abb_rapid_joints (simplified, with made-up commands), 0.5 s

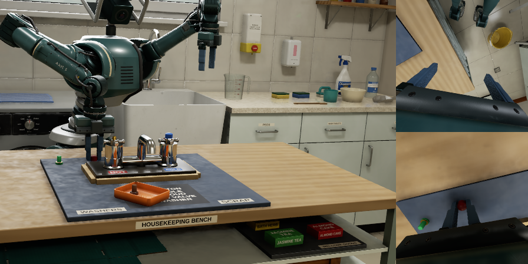R joints 38 122 -63 125 101 -61 57, 229 -491 26, 0 0 -100, 77 63 0, 20. L joints 126 10 -95 80 -56 97 -110, 417 -9 277, 0 0 -100, 0 100 0, 110. Torso joints 341. Base. Camera 1015 -1974 458, -29 93 -20, 95 31 6
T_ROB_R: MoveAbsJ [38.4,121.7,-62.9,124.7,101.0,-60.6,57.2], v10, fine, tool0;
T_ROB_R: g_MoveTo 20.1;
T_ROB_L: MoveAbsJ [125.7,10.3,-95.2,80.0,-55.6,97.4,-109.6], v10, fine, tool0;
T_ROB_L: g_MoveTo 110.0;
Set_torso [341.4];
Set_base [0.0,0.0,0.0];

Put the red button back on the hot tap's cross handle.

T_ROB_R: MoveAbsJ [40.1,123.8,-53.4,120.3,109.0,-71.2,52.7], v150, fine, tool0;
T_ROB_R: g_MoveTo 0.1;
T_ROB_L: MoveAbsJ [125.7,10.2,-95.2,79.9,-55.6,97.4,-109.6], v10, fine, tool0;
Set_base [-0.1,0.2,0.0];
